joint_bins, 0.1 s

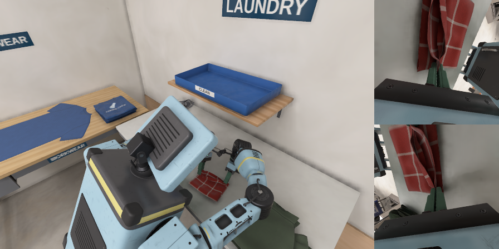R joints 122 16 -93 67 -66 105 -52, 517 -96 25, -51 0 -86, 83 27 -49, 2. L joints 112 21 -81 83 116 -97 -15, 456 44 23, -55 -24 -80, -80 -11 59, 4. Torso joints 318. Base. Camera -5 -448 860, 50 63 -59, 75 -65 -6

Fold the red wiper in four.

128 128 128 127 129 129 128 28 128 127 128 126 129 126 128 43 128 128 128 128
